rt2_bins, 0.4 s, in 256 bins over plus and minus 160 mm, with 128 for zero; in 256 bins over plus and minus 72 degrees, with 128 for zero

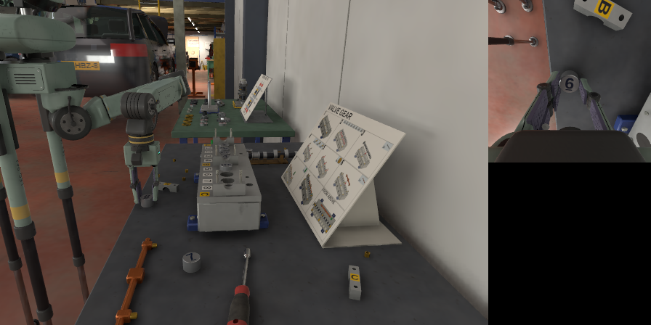R 490 -211 35, 0 0 -100, 100 0 0, 33. Base. Camera 681 -1053 418, 9 94 -33, 100 -9 2

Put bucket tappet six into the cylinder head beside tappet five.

0 130 128 149 128 128 128 197 128 128 128
